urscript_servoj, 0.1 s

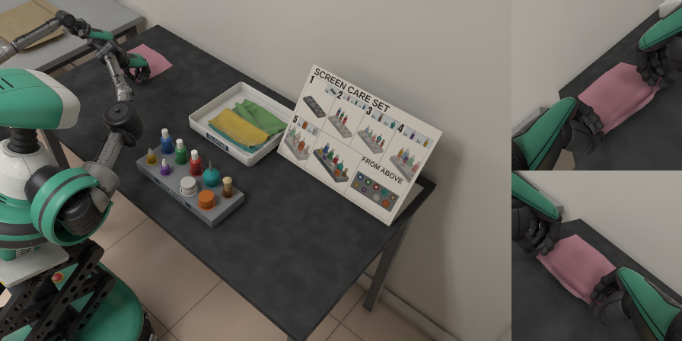R joints 123 -18 -93 44 68 -67 67, 677 219 16, 4 11 -99, 100 7 5, 5, tips 15 39 123, 21 58 125, 4 60 124, -12 56 121, -28 58 109. L joints 116 64 -83 74 100 -60 -7, 698 377 15, 0 -13 -99, -96 28 -4, 3, tips 16 -39 123, 21 -56 125, 4 -58 125, -13 -55 122, -27 -57 109. Torso joints 62. Base. Camera -169 -1016 1124, 52 41 -75, 63 -78 1
servoj([2.1454, -0.3182, -1.6312, 0.7730, 1.1840, -1.1780, 1.1633]) # right
rq_move(243) # right
set_thumb([0.015, 0.039, 0.123]) # right
set_index([0.021, 0.058, 0.125]) # right
set_middle([0.004, 0.060, 0.124]) # right
set_ring([-0.012, 0.056, 0.121]) # right
set_little([-0.028, 0.058, 0.109]) # right
servoj([2.0179, 1.1193, -1.4480, 1.2910, 1.7390, -1.0545, -0.1170]) # left
rq_move(247) # left
set_thumb([0.016, -0.039, 0.123]) # left
set_index([0.021, -0.056, 0.125]) # left
set_middle([0.004, -0.058, 0.125]) # left
set_ring([-0.013, -0.055, 0.122]) # left
set_little([-0.027, -0.057, 0.109]) # left
set_torso([0.062])
set_base([0.000, 0.000, 0.0000])

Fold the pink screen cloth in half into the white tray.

servoj([2.1479, -0.3111, -1.6309, 0.7898, 1.1818, -1.1828, 1.1727]) # right
rq_move(215) # right
set_thumb([0.015, 0.031, 0.125]) # right
set_index([0.021, 0.063, 0.126]) # right
set_middle([0.004, 0.063, 0.125]) # right
set_ring([-0.012, 0.063, 0.121]) # right
set_little([-0.028, 0.065, 0.109]) # right
servoj([2.0165, 1.1286, -1.4473, 1.3028, 1.7387, -1.0546, -0.1136]) # left
rq_move(216) # left
set_thumb([0.015, -0.031, 0.125]) # left
set_index([0.021, -0.062, 0.126]) # left
set_middle([0.004, -0.062, 0.126]) # left
set_ring([-0.013, -0.063, 0.122]) # left
set_little([-0.027, -0.064, 0.109]) # left
